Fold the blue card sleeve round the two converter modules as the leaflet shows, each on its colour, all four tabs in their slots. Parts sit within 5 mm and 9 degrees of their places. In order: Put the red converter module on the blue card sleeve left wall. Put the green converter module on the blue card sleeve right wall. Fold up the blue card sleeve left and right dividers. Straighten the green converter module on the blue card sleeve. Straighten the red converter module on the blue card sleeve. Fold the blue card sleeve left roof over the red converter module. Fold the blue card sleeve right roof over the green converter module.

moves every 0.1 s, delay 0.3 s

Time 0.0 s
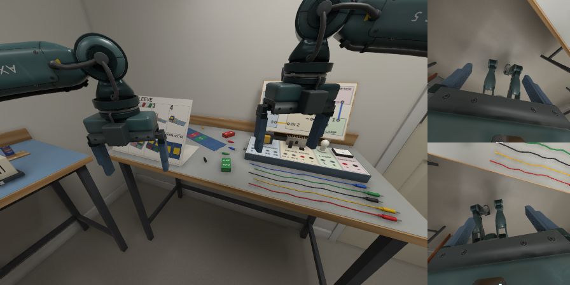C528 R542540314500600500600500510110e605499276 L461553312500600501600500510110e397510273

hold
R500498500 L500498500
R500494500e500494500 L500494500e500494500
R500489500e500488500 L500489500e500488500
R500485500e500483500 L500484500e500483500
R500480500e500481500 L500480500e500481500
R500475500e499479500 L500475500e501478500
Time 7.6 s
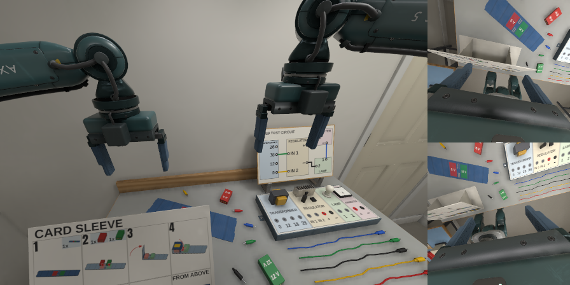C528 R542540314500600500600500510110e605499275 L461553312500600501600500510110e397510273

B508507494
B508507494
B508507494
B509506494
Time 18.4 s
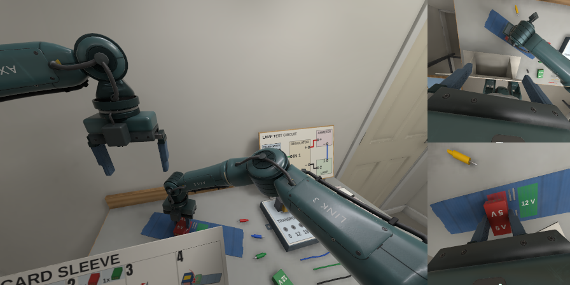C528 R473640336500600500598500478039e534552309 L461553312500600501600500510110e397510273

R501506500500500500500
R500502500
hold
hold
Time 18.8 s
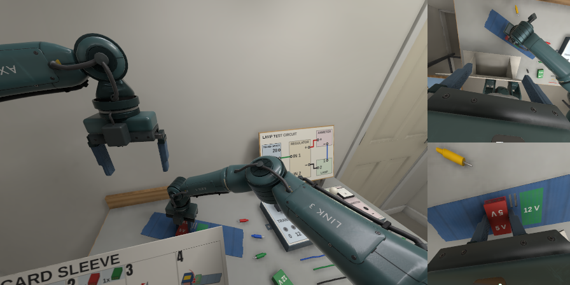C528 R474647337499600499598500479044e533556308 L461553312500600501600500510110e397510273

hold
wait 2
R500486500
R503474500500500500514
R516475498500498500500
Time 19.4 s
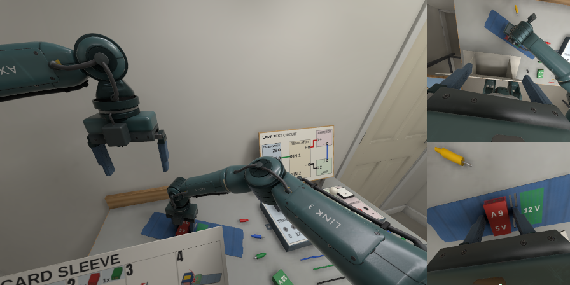C528 R474647337500600500598500478060e533557308 L461553312500600501600500510110e397510273

R531483495500495500500
R545490493500491500500e542476509 Le500501500
R553494491499488500500
R556497491499488500500
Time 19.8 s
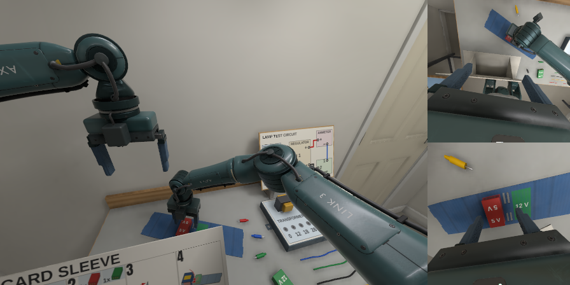C528 R479638336500600500598500481074e538550310 L461554312500600501600500510110e397510273

R556499491500489500500
R556500490500489499500
R555500489500489499500e551497492
R553500484500488500500e558506487
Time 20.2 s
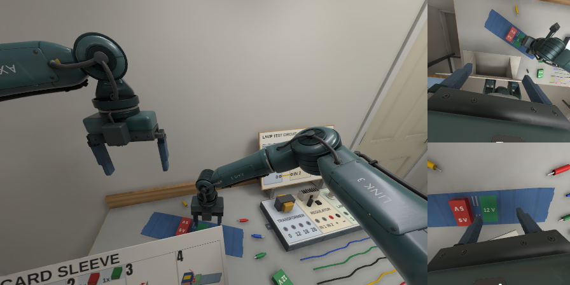C528 R501635332499600500600501497074e558541312 L461553312500600501600500510110e397510273

R551500477500488500500e558508482
R547500470500488499500e555509478
R543500465500489499500e550508475
R539500460499489500500e547510471
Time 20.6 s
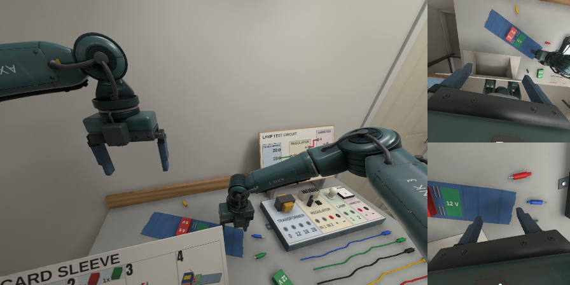C528 R525635326499600500599501515074e582539308 L461553312500600501600500510110e397510273

R535501457499489500500e544513468
R533500456500489500500e542514464
R532500458500489500500e538515459
R527501466500491499500e530512464
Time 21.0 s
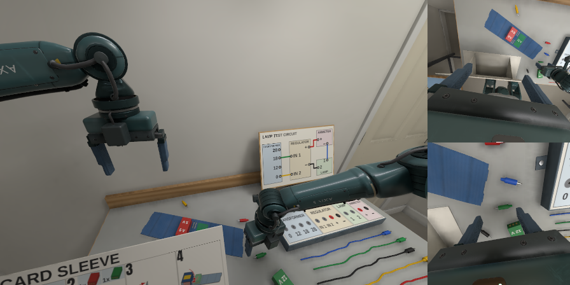C528 R543635309499600500595501532074e605543297 L460553312500600501600500510110e397510273

R519501477500495499500e518505475
R510501487e509501487
hold
hold
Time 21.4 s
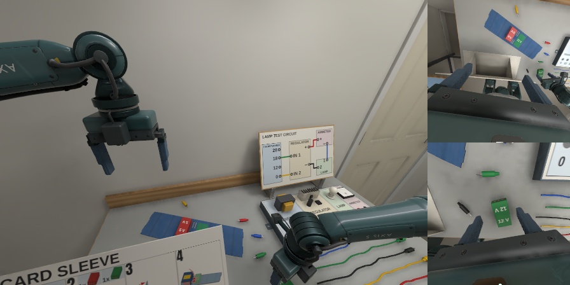C528 R555635292500600501589500546074e621549280 L461553312500600501600500510110e396510273

hold
hold
R500514501500499500500e500509501
R501527501e498515503
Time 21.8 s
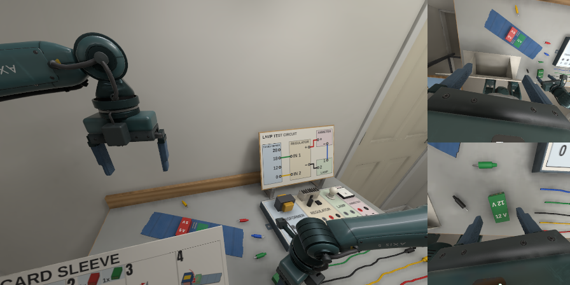C528 R557636290500600500589500546074e624549276 L461553312500600501600500510110e397510273

R501528500e495515505
R500522500e496510505
R500512500
hold
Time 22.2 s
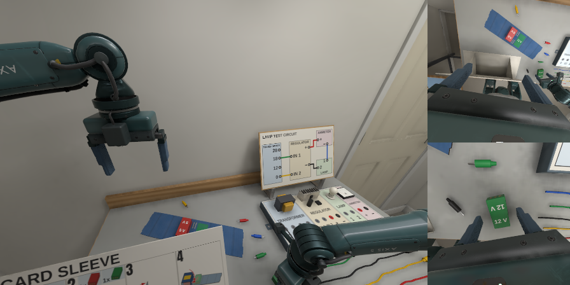C528 R557645290500600500588500547074e622555278 L461553312500600501600500510110e396510273

hold
hold
R500500500
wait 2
R500500500500500500460
R500500500500500500460
R500500500500500500460
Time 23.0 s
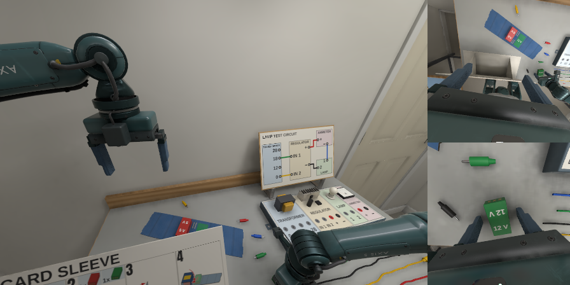C528 R557648291500600500588500547074e621556279 L461553312500600501600500510110e397510273

R500500500500500500466
hold
hold
hold
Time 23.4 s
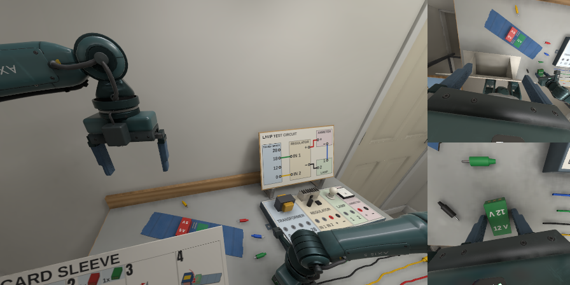C528 R557648291500600500588500547050e621556279 L461553312500600501600500510110e397510273

hold
R500494500 L497509503500501500460
R500482500 L493524509500503499460
R494475507500502500500 L488538515500504499460
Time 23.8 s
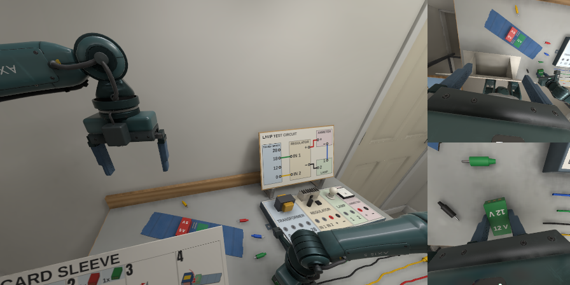C528 R557648291500600500588500547039e621556279 L461553312500600501600500510110e397510273

R484476520500504500500 L485547519500505499460
R473482532499508500500 L484552521500505499500e491524504
R466489541499513500500 L483553522500505499500e493523504
R461494545500516500500 L483552521500506499500e495524505
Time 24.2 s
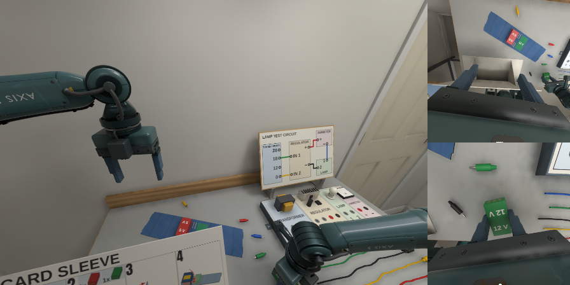C528 R554639295500600500590500544039e621553280 L456568318501600500600499504078e393519275

R459497546501516500500 L483552520500506498500e496526505
R456499542501516500500 L484551520500506498500e497527505
R451500536500516500500 L484551521500506499500e500525506
R447500529500515501500 L484551521501505499500e502524506
